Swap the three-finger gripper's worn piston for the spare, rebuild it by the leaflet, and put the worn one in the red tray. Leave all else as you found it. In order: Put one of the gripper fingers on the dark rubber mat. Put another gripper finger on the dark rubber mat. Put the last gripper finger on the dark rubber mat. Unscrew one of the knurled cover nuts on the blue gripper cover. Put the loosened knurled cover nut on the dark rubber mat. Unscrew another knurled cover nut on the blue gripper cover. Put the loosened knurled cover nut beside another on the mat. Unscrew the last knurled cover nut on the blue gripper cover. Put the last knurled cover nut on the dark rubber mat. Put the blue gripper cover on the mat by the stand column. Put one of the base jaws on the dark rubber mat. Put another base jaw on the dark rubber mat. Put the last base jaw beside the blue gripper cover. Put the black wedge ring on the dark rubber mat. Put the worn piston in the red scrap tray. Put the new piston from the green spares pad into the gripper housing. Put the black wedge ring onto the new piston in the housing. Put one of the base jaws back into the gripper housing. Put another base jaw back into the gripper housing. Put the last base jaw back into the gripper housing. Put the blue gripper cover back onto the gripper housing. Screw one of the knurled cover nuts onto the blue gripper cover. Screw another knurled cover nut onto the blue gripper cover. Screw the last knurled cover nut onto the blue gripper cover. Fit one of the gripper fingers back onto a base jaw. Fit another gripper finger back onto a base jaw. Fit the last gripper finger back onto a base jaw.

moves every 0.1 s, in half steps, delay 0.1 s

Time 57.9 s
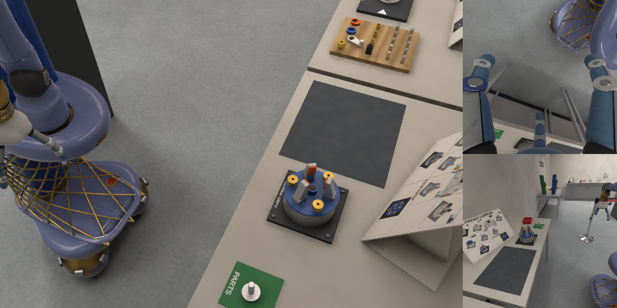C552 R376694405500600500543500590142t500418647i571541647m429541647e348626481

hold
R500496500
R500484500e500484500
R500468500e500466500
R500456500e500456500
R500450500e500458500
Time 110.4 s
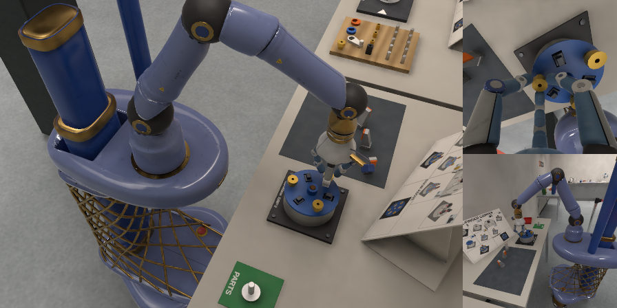C552 R556711404500600500402500483025t500479646i517510646m482510646e487608417

R500498500500486500500t500504500i496498500m504498500
R500500500500472500500t500499500i500501500m502499500
R500500500502444500500t500504498i494496497m506497497
R500500500502410500500t500509495i488492493m512494493
R502500500500390500500t500513494i484489491m516491491
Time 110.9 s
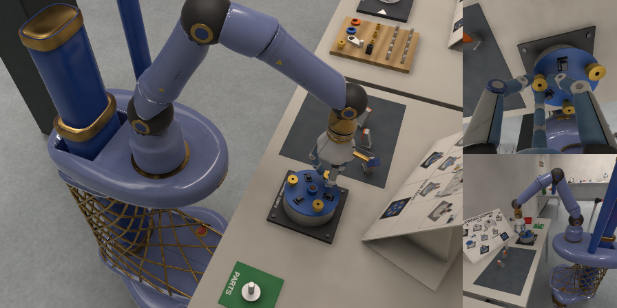C552 R556711404500600500418500442020t500481646i515510646m484509646e487608415

R502500500500384500500i485489491
R500498502500382500500
R500498502500382500500e495504474
R500498502500382502500
R500498502500384502500i487488491
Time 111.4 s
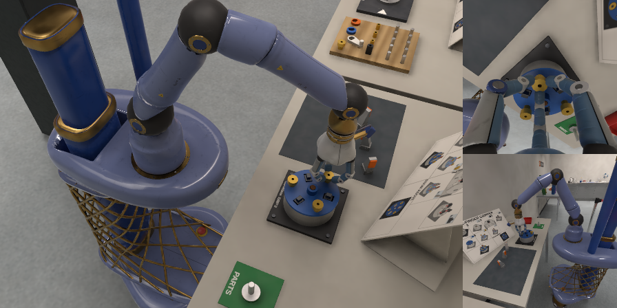C552 R556711404500600499515499401019t500482646i514511646m485508646e485609409

R500500502500382500500
R500498502502382500500
R500498502502382502500
R500500502500382500500e497508468
R500498502500384500500
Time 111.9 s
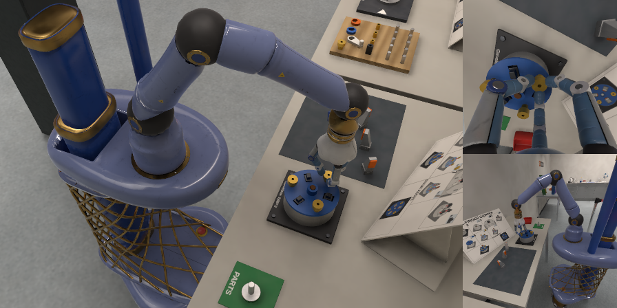C552 R556711404500600499592500460019t500482646i513511646m484508646e485610405

R500498502500384500500
R500500502500384500500i488488492m515493492
R500498502500382500500
R500500502500382502500e497518462
R500500502500384502500
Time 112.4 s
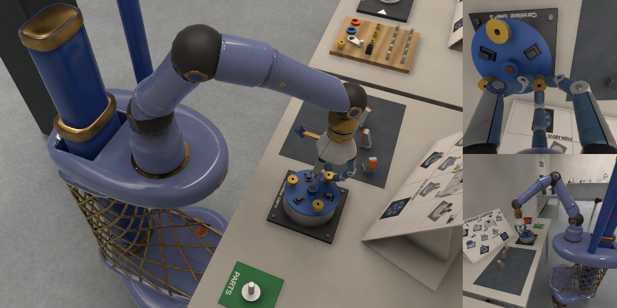C552 R556711404500600499577500564019t500482646i513510646m485508646e483613397

R500498502500382500500
R500500502500382500500
R500500502500384500500
R500498500500384500500e499530454
R500500502500382500500
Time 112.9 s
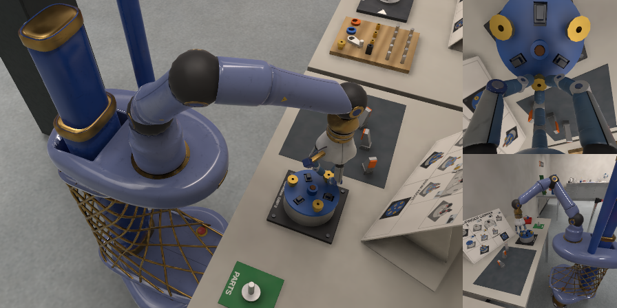C552 R556711404500600499466501594019t500481646i514509646m486508645e482620384

R502500502500382500500
R502498502500414500500
R502498500502462500500t500513494i486489492m512492493
hold
R502500502500500500500
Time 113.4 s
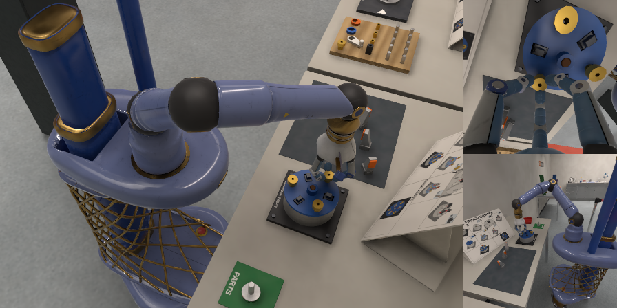C552 R556711403500600501418500557019t500482646i515509646m486509645e482625377

hold
R500500500500500500500
hold
hold
Ri485489491m511491493
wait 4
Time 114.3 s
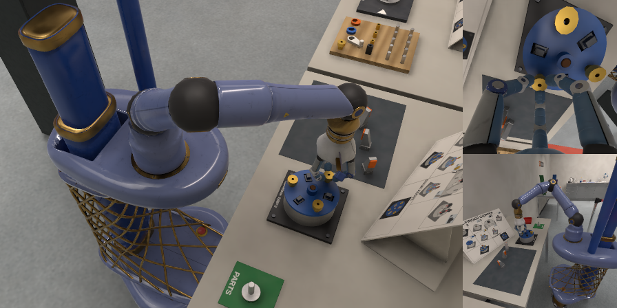C552 R556711403500600500418500557019t500482646i515509646m486508645e482625377

hold
R502500502500502500500t500508496i490493495m507494496
R502500502500508500500t500502499i498498499m502498499
R502498502500520500500t500499500i501500500m499500500
R502500502500536500500t500499500i501501500m499501500
R500500500500570500500t500498500i501501500m498500500
R500500500500600500500t500498500i501502500m497501500
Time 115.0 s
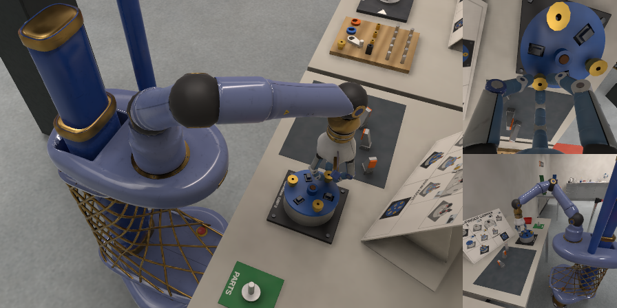C552 R556711404500600500427500569023t500480646i518510647m485510646e483623379

R500500500500616500500t500497500i501502499
R500498500500618500500e499476536
R498498498500616500500i501501500m498501500
R498500498500616500500i502500500m498501500
R500500500500616500500
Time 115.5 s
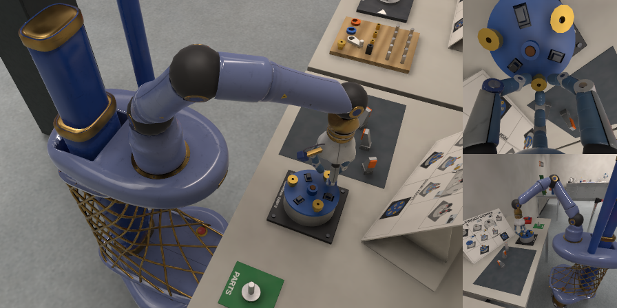C552 R556711404500600500533500594029t500476646i519512646m482511646e483615392

R500498500500618500500i501500500m498501500
R500498500500618500500m498501500
R500500500500618500500m499501501e503490526
R500500500500618500500
R500500498500616500500
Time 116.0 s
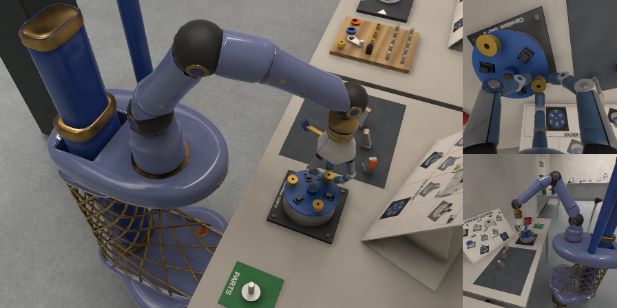C552 R556711404500600500598500522031t500476646i520512646m480512646e484612399

R500498500500616500500
R500498500500618500500
R500500498500618500500
R498500498500616500500
R498500500498616500500e502494518
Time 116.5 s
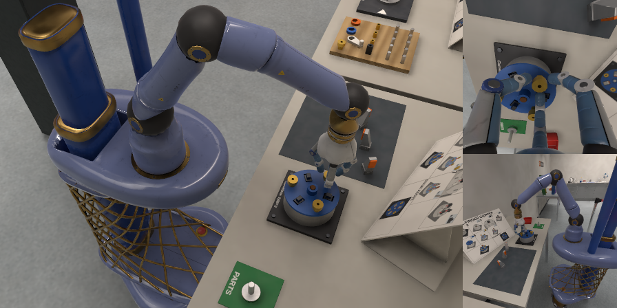C552 R556711404499600500554501416031t500476646i520512646m480512647e486610408

R500500500498618500500
R500500500500618498500
R500498500500618498500
R498498500500616500500
R500500500500616500500
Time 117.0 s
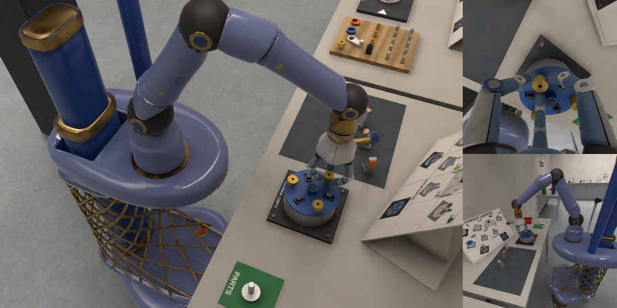C552 R556711404500600501458500409031t500476646i520512646m480512647e486609413

R500500500500616500500
R500498500500608500500
R500498500498568500500
R500500500498524500500
hold
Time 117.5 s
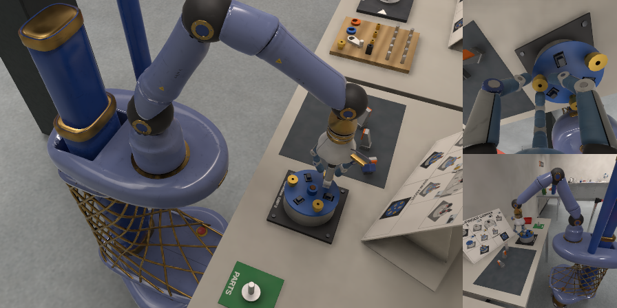C552 R556711404500600500402500482031t500476646i520512646m480512647e487608418

hold
R500500500500498500500t500502501i499499501m502498500
R500500500500496500500t500504501i497498501m504497500
R500500500500494500500t500505500m504497500
R500500500500492500500t500506500i495497500m505497500
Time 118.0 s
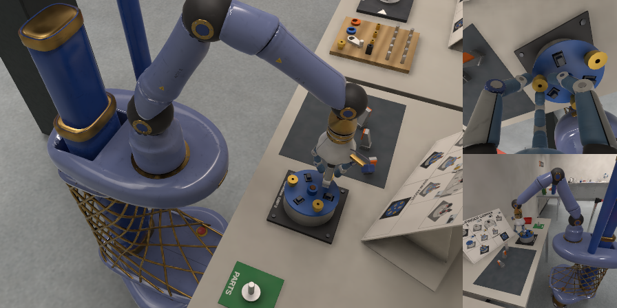C552 R556711404500600500402500482027t500479647i519511647m482511647e487608418

R500498500500482500500t500506500i495497500m505497500e498502488
R500498500500464500500t500501499i498499499m502499499
R500500500500430500500t500506497i492495496m507496496
R500500500500400500500t500511494i487491492m514493492
R500500500500386500500t500514493i483488489m517491490
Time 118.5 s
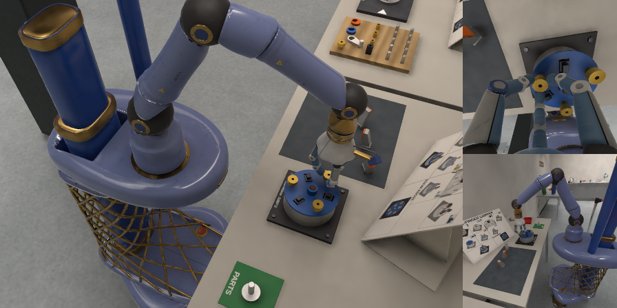C552 R556711404500600500417500444021t500482647i516511647m484509647e487608416

R500498500500382500500i484488490
R500498500500382500500
R500498500500382500500t500512494i485488491
R500498500500384500500
R500498502500384500500e495504472
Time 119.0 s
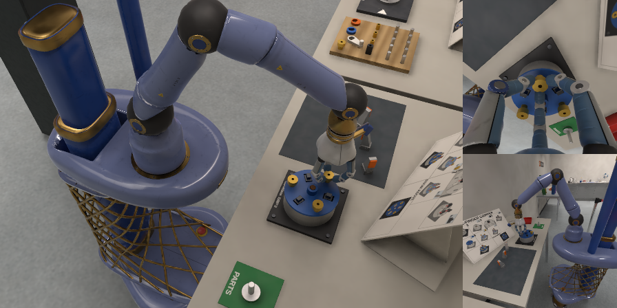C552 R556711404500600500524500403019t500483646i515510646m485509646e485609410

R500498502500382500500
R500498502500382500500
R500498502500382500500
R500498502500382500500
R500498502500384500500
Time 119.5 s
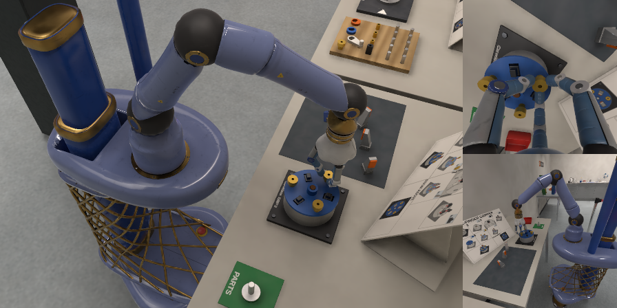C552 R556711404501600500595499468019t500483646i515510646m484509646e484610404

R500498502500382500500i486487491m517492491e497512466
R500498502500382500500
R500498502500382500500
R500498504500384500500
R500498504500384500500e497518462
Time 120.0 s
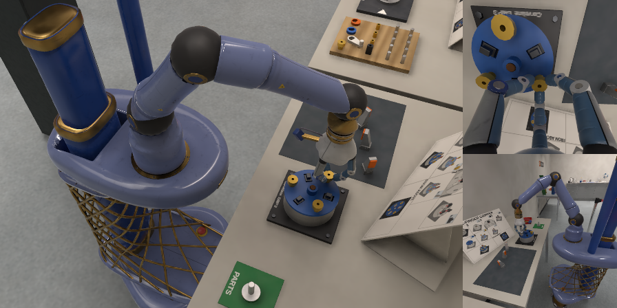C552 R556711404501600500563499578019t500482646i515509646m485508646e483614394

R500498502500382500500
R500498502500382500500i485490492m514492492
R500498502500382500500
R500498502500384500500e499530458
R500496502500384500500
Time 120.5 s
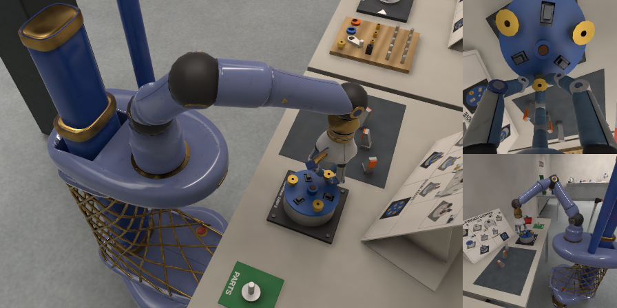C552 R556711404500600501458500591019t500482646i517508647m487509646e482620383

R500496500500390500500
R500496500500432500500
R500498502500478500500t500514494i484491491m512491493
hold
hold
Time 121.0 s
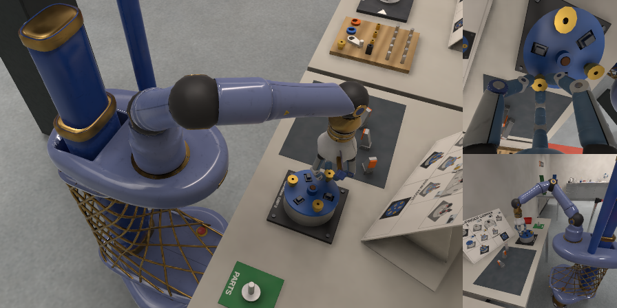C552 R556710404500600500418499557019t500482646i517508647m487509646e482624378

R500482502500502500500
R502466504500510500500
R504470510500534500500m512490492
R508484518500558500500
R511500528500580500500e513484532
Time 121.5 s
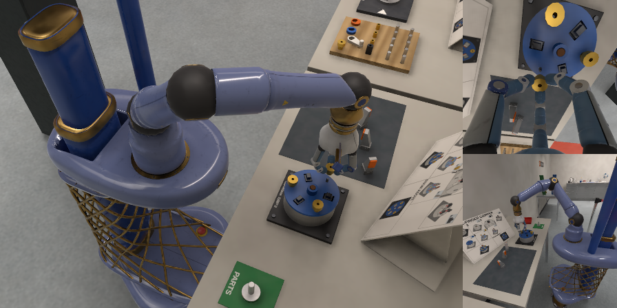C552 R557705406500600500434500575019t500482647i516508647m486508646e482620383

R513510532500596500500e519486536
R513516532500602500500e521486541
R513518534500602500500
R513522534500602500500
R513524534500604500500
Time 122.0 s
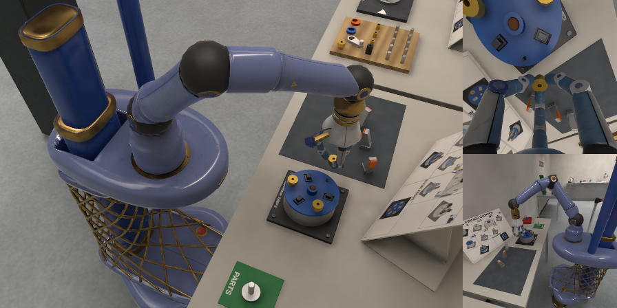C552 R561710415500600500522500597019t500482647i516509647m486508646e488617394

R513526532500602500500
R513528532500602500500
R513530534500602500500
R513532534500604500500e527506533
R513534534500604498500e527508531
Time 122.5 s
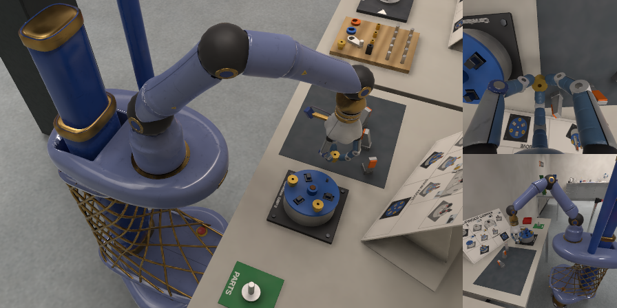C552 R564717424499600500589501545019t500482647i516509647m486508646e494617403

R513536532500598498500
R509538528500584500500
R508536520500566500500t500514493m512490493
R504528510500536500500
R500518504500512498500
